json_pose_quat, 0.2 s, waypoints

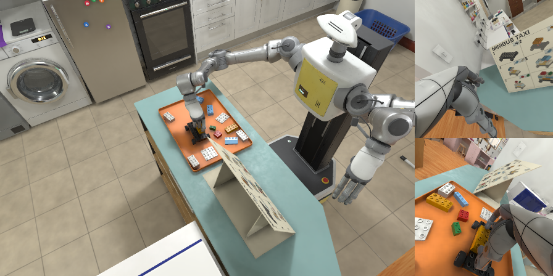R 648 -173 58, 1 4 -100, 10 99 4, 29, tips 15 20 120, 17 81 122, 7 48 69, -11 45 62. L 422 461 290, 0 -1 -100, -91 -42 0, 104, tips 9 10 133, 25 -112 135, 6 -113 135, -11 -113 131. Base. Camera 977 633 1089, -25 -55 -79, -88 47 -5
{"right": {"position": [0.648, -0.173, 0.058], "rotation": [0.006, 0.052, 0.998, 0.019], "gripper": 0.029, "thumb": [0.015, 0.020, 0.120], "index": [0.017, 0.081, 0.122], "middle": [0.007, 0.048, 0.069], "ring": [-0.011, 0.045, 0.062]}, "left": {"position": [0.422, 0.461, 0.290], "rotation": [0.001, 0.843, -0.537, 0.003], "gripper": 0.104, "thumb": [0.009, 0.010, 0.133], "index": [0.025, -0.112, 0.135], "middle": [0.006, -0.113, 0.135], "ring": [-0.011, -0.113, 0.131]}, "base": [0.000, 0.000, 0.000]}

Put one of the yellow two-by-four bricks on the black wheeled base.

{"right": {"position": [0.648, -0.175, 0.057], "rotation": [0.002, 0.052, 0.998, 0.018], "gripper": 0.014, "thumb": [0.015, 0.025, 0.122], "index": [0.017, 0.076, 0.123]}, "left": {"position": [0.424, 0.460, 0.290], "rotation": [0.001, 0.843, -0.537, 0.002]}}
